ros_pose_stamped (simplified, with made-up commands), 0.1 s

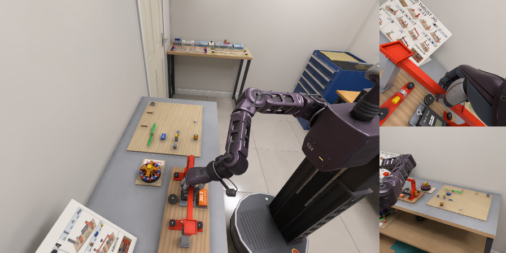R 641 44 1029, 19 -3 -98, 96 -20 19, 11, tips 13 26 105, 20 51 105, 5 50 106, -9 36 47, -18 35 43. Base. Camera 728 346 1614, -17 -73 -66, -98 19 4
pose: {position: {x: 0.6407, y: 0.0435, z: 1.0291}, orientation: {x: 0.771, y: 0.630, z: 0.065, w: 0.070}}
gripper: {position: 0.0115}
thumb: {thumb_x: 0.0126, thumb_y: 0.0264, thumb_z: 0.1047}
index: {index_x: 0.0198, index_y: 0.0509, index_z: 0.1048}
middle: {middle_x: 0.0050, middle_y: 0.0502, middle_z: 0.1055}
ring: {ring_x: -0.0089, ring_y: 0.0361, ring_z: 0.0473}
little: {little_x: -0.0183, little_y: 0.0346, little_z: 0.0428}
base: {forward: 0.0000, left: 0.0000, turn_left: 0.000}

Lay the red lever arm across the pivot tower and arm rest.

pose: {position: {x: 0.6439, y: 0.0425, z: 1.0272}, orientation: {x: 0.775, y: 0.632, z: 0.021, w: 0.008}}
gripper: {position: 0.0000}
thumb: {thumb_x: 0.0133, thumb_y: 0.0391, thumb_z: 0.1008}
index: {index_x: 0.0192, index_y: 0.0468, index_z: 0.1039}
middle: {middle_x: 0.0049, middle_y: 0.0425, middle_z: 0.1025}
ring: {ring_x: -0.0086, ring_y: 0.0359, ring_z: 0.0471}
little: {little_x: -0.0180, little_y: 0.0347, little_z: 0.0428}
base: {forward: 0.0001, left: -0.0001, turn_left: 0.000}
